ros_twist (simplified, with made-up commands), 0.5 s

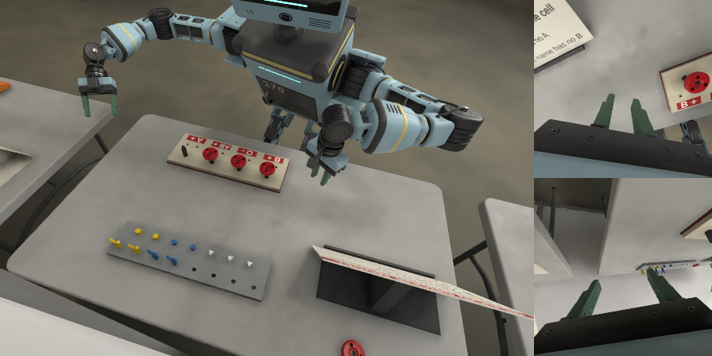R 571 -516 147, 59 52 -62, -67 75 0, 80. L 415 290 173, 1 1 -100, -34 -94 -1, 30. Base. Camera 935 382 788, -55 -29 -79, -52 85 6

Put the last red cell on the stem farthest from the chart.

right_twist: {linear: {x: 0.000, y: 0.000, z: 0.000}, angular: {x: 0.00, y: 0.00, z: 0.00}}
right_gripper: {position: 0.080}
left_twist: {linear: {x: 0.000, y: 0.000, z: 0.000}, angular: {x: 0.00, y: 0.00, z: 0.00}}
left_gripper: {position: 0.030}
cmd_vel: {linear: {x: 0.040, y: 0.097}, angular: {z: 0.527}}
